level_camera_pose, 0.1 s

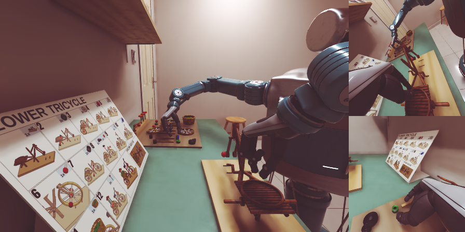R -2 272 726, 34 82 -46, -81 0 -59, 20, tips 15 22 124, 15 71 126, 6 44 74. L 179 201 308, 0 100 0, 49 0 -87, 0, tips 15 -37 124, 16 -57 125, 6 -44 75. Base. Camera 1121, 0 25 97, 100 1 0
R499568432534582454419500441020t500500500i500500500m500500500 L545550327500600500549500413000t500500500i500500500m500500500 B500500500

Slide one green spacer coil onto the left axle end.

R501570429534582454419500441021i500500499m500499500 L545553327500600500549500413000i500500499
